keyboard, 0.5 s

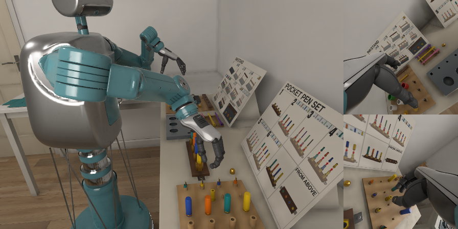R 82 377 523, 4 100 -6, 63 -8 -77, 21, tips 15 29 125, 24 64 125, 7 65 126. L -14 267 1147, 0 100 0, -100 0 -3, 96, tips 15 12 123, 21 -106 124, 4 -106 125. Base. Camera 492, -3 40 92, 100 7 0

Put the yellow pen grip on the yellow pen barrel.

R> d3 f16 s23 q20
